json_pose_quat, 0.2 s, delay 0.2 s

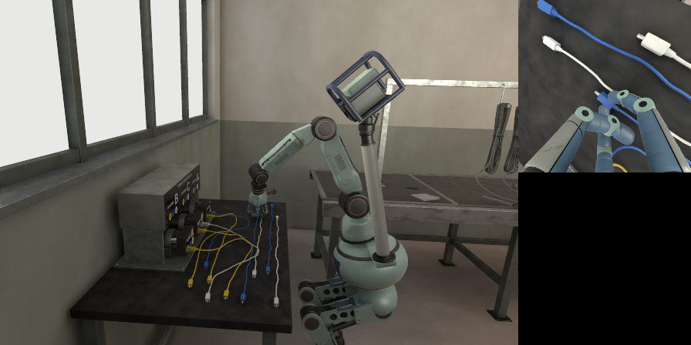R 425 -71 20, 1 -40 -91, 1 91 -40, 22, tips 0 29 102, 13 7 147, -13 6 147. Base. Camera 343 1421 599, 5 -97 -24, -100 -6 3
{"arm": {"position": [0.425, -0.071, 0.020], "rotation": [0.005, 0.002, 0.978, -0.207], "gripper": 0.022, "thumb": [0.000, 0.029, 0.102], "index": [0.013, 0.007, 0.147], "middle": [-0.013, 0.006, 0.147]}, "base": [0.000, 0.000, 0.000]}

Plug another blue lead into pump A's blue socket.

{"arm": {"position": [0.425, -0.072, 0.019], "rotation": [0.006, 0.003, 0.978, -0.208], "gripper": 0.004, "index": [-0.005, -0.001, 0.139], "middle": [0.007, -0.002, 0.139]}}
